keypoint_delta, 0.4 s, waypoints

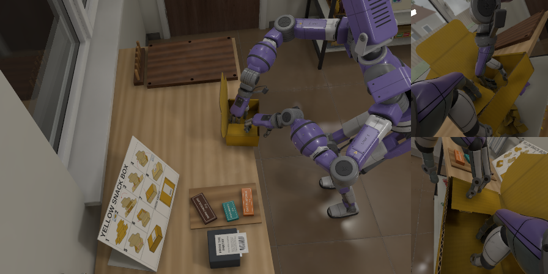R 67 1410 1154, 7 99 9, -62 11 -78, 30, tips 15 25 124, 21 71 125, 4 69 125, -13 70 122. L 130 1352 1044, -21 98 4, 86 20 -47, 61, tips 15 -9 124, 21 -84 125, 4 -85 125, -12 -85 121. Base. Camera 1429, -6 80 60, 100 7 0

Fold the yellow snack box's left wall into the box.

R503514499508496511504500504t500500501i502501502m500500500r500500500 L495503485491500498522503527t500500500i500500501m500501500 B500500500
